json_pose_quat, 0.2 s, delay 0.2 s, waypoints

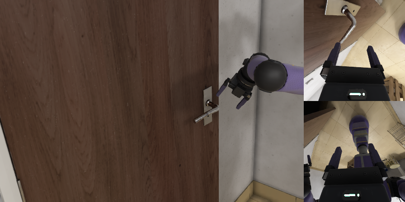R 343 59 1184, 0 0 -100, 0 -100 0, 68. L 225 403 1086, 33 43 -84, -35 -77 -53, 68. Camera -1052 761 1861, 86 -7 -50, -12 -99 -7
{"right": {"position": [0.343, 0.059, 1.184], "rotation": [0.001, 1.000, 0.000, -0.001], "gripper": 0.068}, "left": {"position": [0.225, 0.403, 1.086], "rotation": [0.258, -0.933, 0.221, -0.116], "gripper": 0.068}}

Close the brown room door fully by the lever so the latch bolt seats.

{"right": {"position": [0.344, 0.059, 1.184], "rotation": [0.001, 1.000, 0.000, 0.000]}, "left": {"position": [0.216, 0.427, 1.071], "rotation": [0.315, -0.899, 0.269, -0.143], "gripper": 0.051}}
